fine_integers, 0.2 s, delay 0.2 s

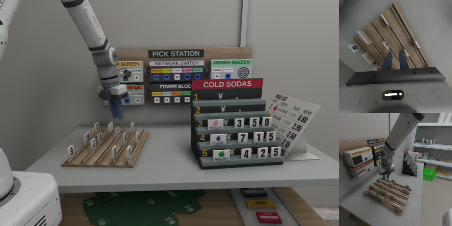R 586 -78 119, 16 -8 -98, -42 -91 0, 19. Camera -226 -404 337, 96 15 -24, 15 -99 -1
58571,-7793,11901,30170,-6576,2698,1921

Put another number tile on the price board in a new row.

63174,1063,9521,30819,-3218,3413,1921
